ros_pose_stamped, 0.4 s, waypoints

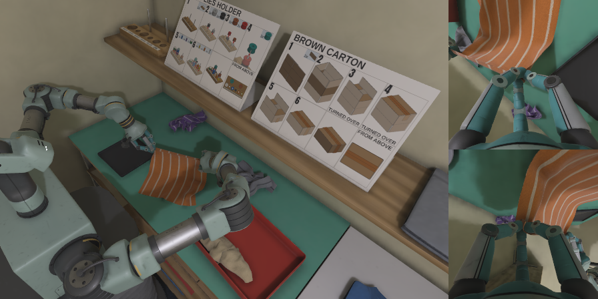R 612 18 125, 24 68 -70, -75 59 31, 0, tips 0 -8 144, 3 5 143, -6 0 141. L 493 230 125, 31 -41 -86, -80 37 -47, 1, tips 0 7 147, 8 3 148, 6 -8 143. Base. Camera 47 -579 1043, 53 46 -71, 70 -71 6
right_pose: {position: {x: 0.6121, y: 0.0179, z: 0.1251}, orientation: {x: -0.349, y: 0.852, z: 0.291, w: 0.260}}
right_gripper: {position: 0.0000}
right_thumb: {thumb_x: 0.0000, thumb_y: -0.0079, thumb_z: 0.1438}
right_index: {index_x: 0.0033, index_y: 0.0052, index_z: 0.1427}
right_middle: {middle_x: -0.0059, middle_y: -0.0004, middle_z: 0.1413}
left_pose: {position: {x: 0.4933, y: 0.2295, z: 0.1253}, orientation: {x: -0.491, y: 0.828, z: -0.268, w: 0.029}}
left_gripper: {position: 0.0009}
left_thumb: {thumb_x: 0.0000, thumb_y: 0.0069, thumb_z: 0.1470}
left_index: {index_x: 0.0082, index_y: 0.0031, index_z: 0.1480}
left_middle: {middle_x: 0.0058, middle_y: -0.0076, middle_z: 0.1435}
base: {forward: 0.0000, left: 0.0000, turn_left: 0.000}

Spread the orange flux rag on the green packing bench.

right_pose: {position: {x: 0.6130, y: 0.0174, z: 0.1287}, orientation: {x: -0.350, y: 0.849, z: 0.292, w: 0.268}}
right_gripper: {position: 0.0185}
right_thumb: {thumb_x: 0.0000, thumb_y: 0.0104, thumb_z: 0.1315}
right_index: {index_x: -0.0182, index_y: -0.0100, index_z: 0.1223}
right_middle: {middle_x: 0.0159, middle_y: -0.0092, middle_z: 0.1244}
left_pose: {position: {x: 0.4938, y: 0.2292, z: 0.1275}, orientation: {x: -0.491, y: 0.828, z: -0.268, w: 0.030}}
left_gripper: {position: 0.0418}
left_thumb: {thumb_x: 0.0000, thumb_y: -0.0211, thumb_z: 0.1273}
left_index: {index_x: -0.0298, index_y: 0.0174, index_z: 0.1159}
left_middle: {middle_x: 0.0261, middle_y: 0.0153, middle_z: 0.1190}
base: {forward: -0.0007, left: 0.0001, turn_left: 0.000}
